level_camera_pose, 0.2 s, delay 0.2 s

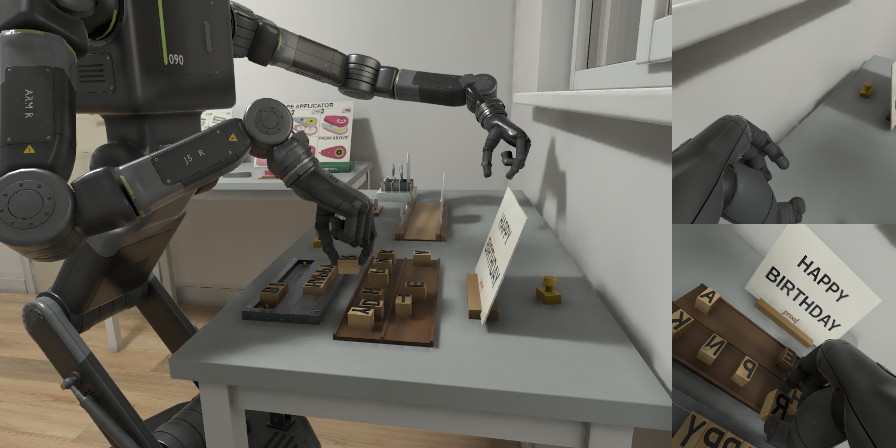R 10 228 684, 3 100 -1, 98 -3 -22, 13, tips 15 27 124, 15 66 125, 7 43 66, -9 40 59, -21 39 54. L 336 161 1003, -35 86 -37, -72 0 69, 19, tips 15 -23 124, 15 -70 125, 6 -44 75, -10 -40 66, -21 -39 60. Base. Camera 292, -1 25 97, 100 4 0
R502557421503600499598497478013t500500500i500500500m500500500r500500500l500500500 L584540501465586463428500569019t500500500i500500500m500500500r500500500l500500500 B500500500

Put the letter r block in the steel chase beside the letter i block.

R481558426509600498597491478000t501513497i502487497m500500497r499500498l500501498 L584540501465586463427500569019t500500501m499500499l501500499
